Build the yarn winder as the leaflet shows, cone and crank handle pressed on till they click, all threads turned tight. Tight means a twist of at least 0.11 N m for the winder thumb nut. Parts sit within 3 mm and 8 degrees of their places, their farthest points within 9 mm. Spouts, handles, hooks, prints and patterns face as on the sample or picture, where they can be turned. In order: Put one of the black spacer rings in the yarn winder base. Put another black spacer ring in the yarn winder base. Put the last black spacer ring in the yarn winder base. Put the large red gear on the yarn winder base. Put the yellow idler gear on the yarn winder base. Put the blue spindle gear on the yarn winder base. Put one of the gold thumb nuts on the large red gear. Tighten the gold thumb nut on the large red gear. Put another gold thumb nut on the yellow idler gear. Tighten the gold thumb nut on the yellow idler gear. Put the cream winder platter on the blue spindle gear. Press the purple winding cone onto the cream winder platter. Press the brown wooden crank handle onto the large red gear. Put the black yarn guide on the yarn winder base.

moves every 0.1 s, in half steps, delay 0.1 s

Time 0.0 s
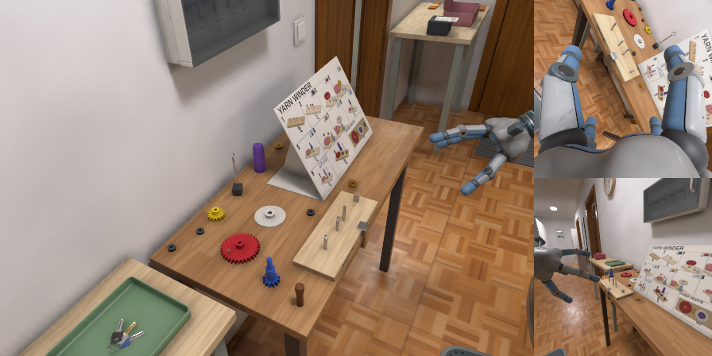C536 R602638443419558505506499600161t500407658i593500658m500593658r407500658e679552400

hold
R500494500
R500480500e500482500
R500464500e500464500
R500452500e501454498
R500448500e502454494
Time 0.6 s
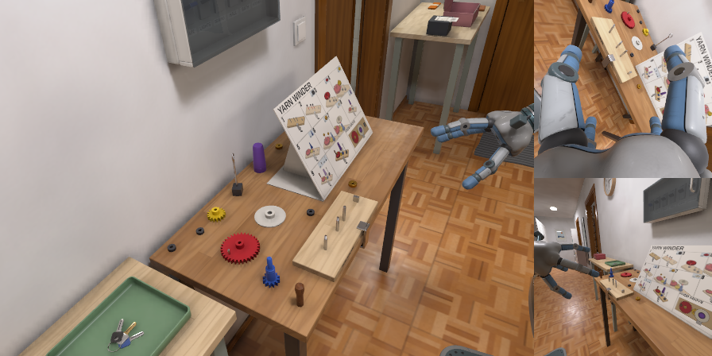C536 R602633443419558505506499600161t500407658i593500658m500593658r407500658e679549400

R500450500e500454497
R500460500e498456503
R498476499e497464510
hold
hold
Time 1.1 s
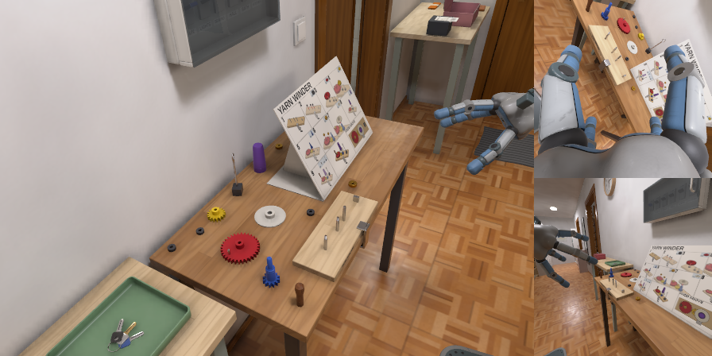C536 R602623443419558505506499600161t500407658i593500658m500593658r407500658e679537401

hold
hold
hold
hold
B504500492
B513500478
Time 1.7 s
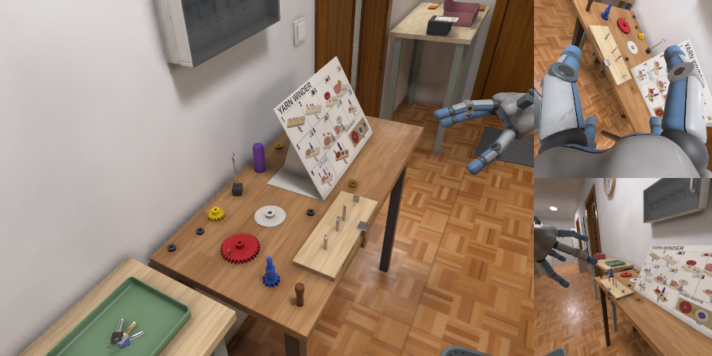C536 R603623443419558506506499600161t500407658i593500658m500593658r407500658e679537400

R499500502 B522499460
B529499445
R501500503 B534498437
R502500501 B537498433
B537498434
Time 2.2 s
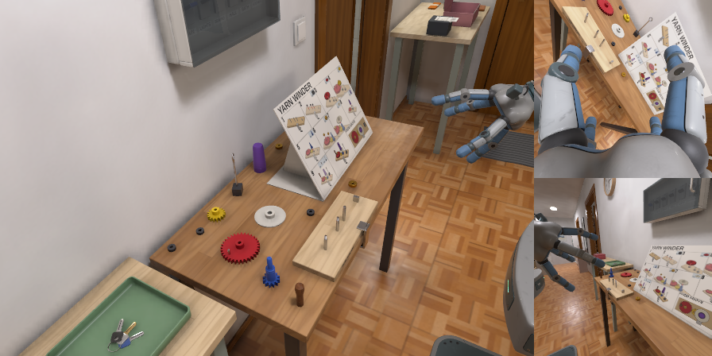C536 R606623459421558520524499597161t500407658i593500658m500593658r407500658e674537403

B534498440
B528498450
R500500500 B520499464
B511499482
B507500499
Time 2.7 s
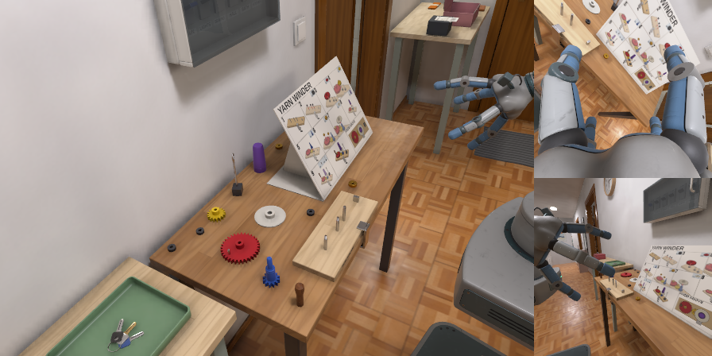C536 R613623475426558534542499591161t500407658i593500658m500593658r407500658e669537407

R499498498 B515500514
B530500526
B543501537
B552502545
B555502547
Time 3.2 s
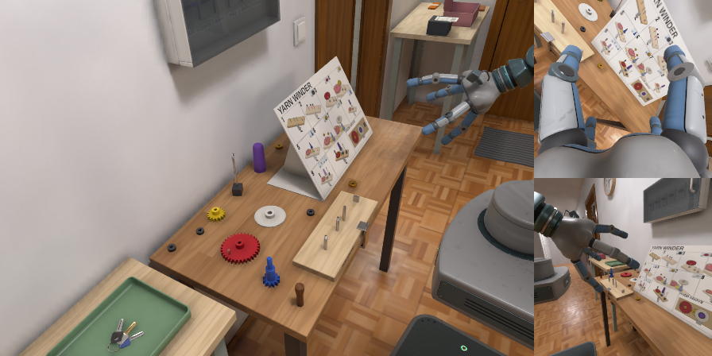C536 R590623483423558527532499595161t500407658i593500658m500593658r407500658e652537422

R497500501 B552502543
B545502537
B533501527
B517500513
R505498498
